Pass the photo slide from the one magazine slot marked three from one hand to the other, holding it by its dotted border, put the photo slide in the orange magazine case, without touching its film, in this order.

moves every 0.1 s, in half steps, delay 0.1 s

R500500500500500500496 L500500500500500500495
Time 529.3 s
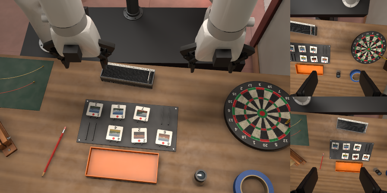C564 R459653347500600500600500497089e396595433 L541652342500600500600500497089e593601434

R500500496500508500500 L492510505
R499502492502522500491 L479524512500502500488
R499504486504538500500 L464540523500504500500
R501506484506550499492 L452552528500506500490
R500504480506560497500 L443562535500508500500
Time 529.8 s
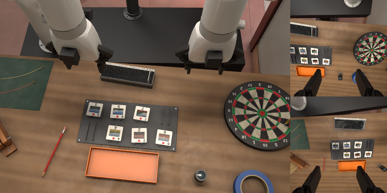C564 R459654345500600502597500476072e398594431 L535659345500600500600500495069e593601435

R500506480506562497492 L437570538500508500489
R498506478506564497500 L433572540500508500500
R500506478506564497493 L435572540500508500490
R500506478506564497500 L433574540500508502500
R500506478508564499493 L433574540500508502490
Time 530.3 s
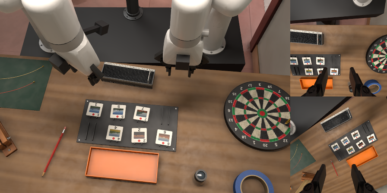C564 R459655339505600506568501427056e401594427 L518677355500600500599500488047e591600432

R500504478508564499500 L435572538500506502500
R500506478506564497492 L435570538498508500492
R498506478506564497500 L441566537498506500500
R500506476506564497493 L447560533498506502496
R502506478506564499500 L456550526500506502500
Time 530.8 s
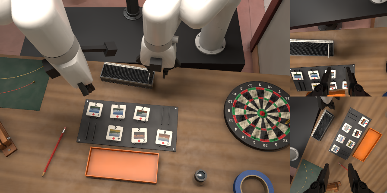C564 R459656335509599508527505404038e403595423 L506691363501600500599499483030e584597428

R500506478506564499494 L462542521
R500506480506560497500 L473526514
R500506480506556497496 L489512507
R501502484504548498500
R499504486504540500500
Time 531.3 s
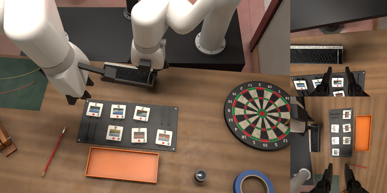C564 R459658330514599507480510403028e404595421 L500697366501600500598500481030e579596425

R499502490502526500500
hold
hold
hold
R500500500500500500500 L498520500500502500491
L498540500500502500486
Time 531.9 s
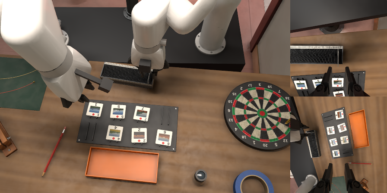C564 R459658328515599506469511406028e404595421 L500697366500600500598500481030e579596425

L500552504
L498540500
L498526502
hold
hold
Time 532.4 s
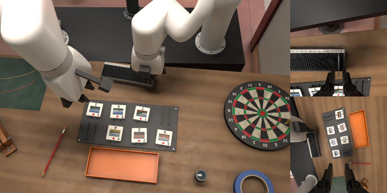C564 R459658328515599506469511406028e404595421 L500706367500600500598500480016e574595423

L500500500500500500484
hold
hold
hold
hold
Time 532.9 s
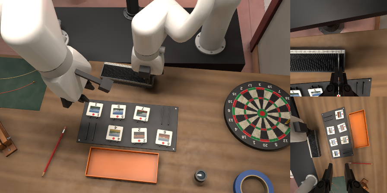C564 R459658328515599506469511406028e404595421 L500706367500600500598500480001e574595423

hold
R502502502506512499500 L500486500
R506502501514526501500 L500470500
R508504501522542502500 L500448498
R510502501528550502500 L500436498500498500500
R510504501530554503500 L497426494502490504500
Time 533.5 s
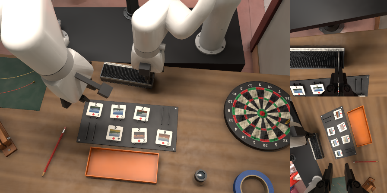C564 R460658329516598513452519415028e406596417 L500700367500600500598500480001e579596425

R512504501532556503500 L495428488507480507500
R512506501532556503500 L490446479513462511500
R510506501532558501500 L487468469518448517500
R510504501532558501500 L487486465520440518500
R514504501532558501500 L485486463518438522500
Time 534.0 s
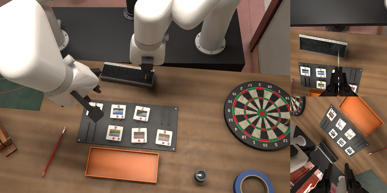C564 R463659329524593528419535452028e409598409 L498687362491599507599509507001e580596426

R512504501532556501500 L483486465518440520500
R512504499532556503500 L485486463518440520500
R512504501532558503500 L486486461518440520500e501500492
R514504501532558503500 L485486463518440520500
R512506499532558501500 L485486463518440520500
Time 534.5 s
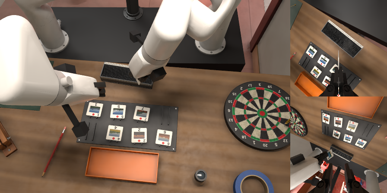C564 R466660329538585537408539504028e409599406 L494684354470595511581519555001e579596424

R512504499532556501500 L483484463518440520500
R514504501532558501500 L487486461518438522500
R512502499530558501500 L487488463518438520500
R510504497530558501500 L487486463518438520500
R512504499530556501500 L485484463518440520500
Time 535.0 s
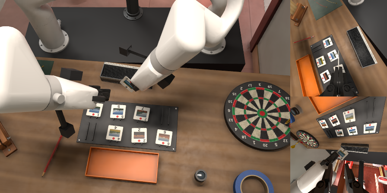C564 R469661329554576536422529555028e407598408 L491681345450586505540518590001e579596425

R514504501532556503500 L485484461518440520500
R514504499532558503500 L487486461518440520500
R512502497528554502500 L489488465516444519500
R510504499526548502500 L489488469514448517500
R508504499522540502500 L490490473511456515500
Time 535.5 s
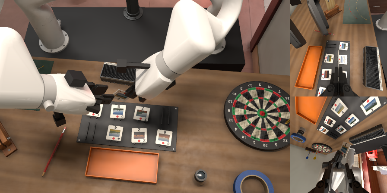C564 R472662329567569527455510589028e405596414 L488677336438578490492506599001e578596425

R506502499516532501500 L492492479509466511500
R504500500508520501500 L497498488505480506500
L497496494
L498500500500498500500
hold
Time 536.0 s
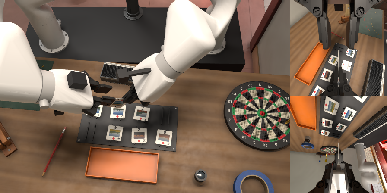C564 R473662329571567520472500596028e404596417 L486676332436574481472500596001e577595425

L500500500
R508508501500500498493
R527524508
R539538513502498500491
R541538514
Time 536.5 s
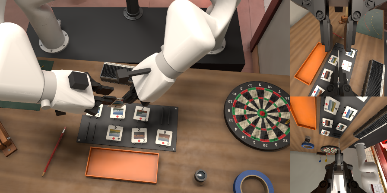C564 R476665329572567521472500596019e405596415 L486676332436574481472500596001e577595425

R527526508500500500500
R514514505
hold
hold
R500498498500500500484
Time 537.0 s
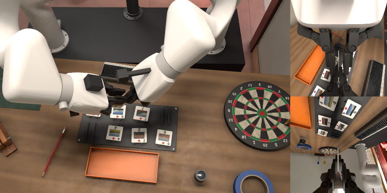C564 R481670331571567521472500596016e406596415 L486676332436574481472500596001e577595425

hold
hold
hold
hold
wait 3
L500500500500500500514
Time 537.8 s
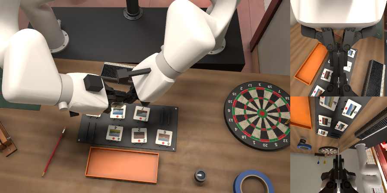C564 R481669331571567521472500596001e406596414 L486676332436574481472500596001e577595425

hold
hold
hold
L510488503500500500508
L529464509
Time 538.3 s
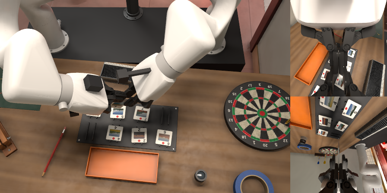C564 R481669331571567521472500596001e406596414 L487676332436575481472500596027e578596425

R499508494492496499500 L558446517500500500524
R498520482480488498500 L585444525
R497536468468480497500 L601452529502502500539
R498548456456472498500 L607456531
R497554448447468497500 L597462530500500500528
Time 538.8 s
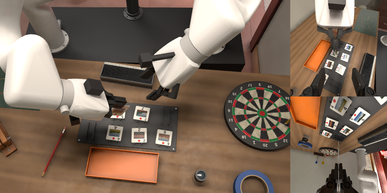C564 R480675325570569517461517590001e407597411 L505664338435574481472500596075e591602442

R497560446444464497500 L585470525
R497560446441464495500 L558480517
R497558444439464495500 L531490509
R497560444439464495500e523516466
R497560442442464497500
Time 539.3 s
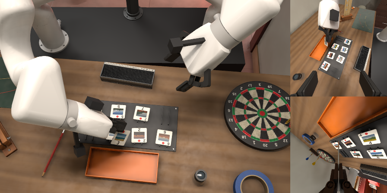C564 R479690311569572503438558553001e412601403 L518659342436574481472501596089e596607452

R497558444444464497500
R500552450446466497500
R498546456451472496500
R499538464462478497500
R500526476474484498500
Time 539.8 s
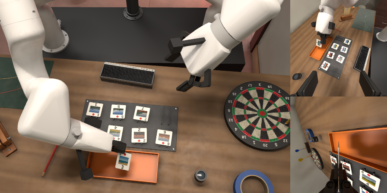C564 R479701301571570493431571512001e415606394 L517659341436574481472500596089e596607452

R499514488
hold
R500500500
hold
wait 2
R502522500
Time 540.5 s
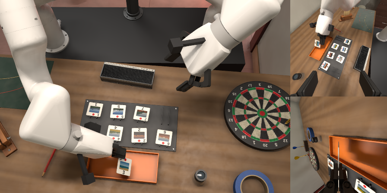C564 R479702300571570493431572508001e416607393 L517659341436574481472500596089e596607451

R502544500
R502556500
R502540500498500498500
R502518498
hold
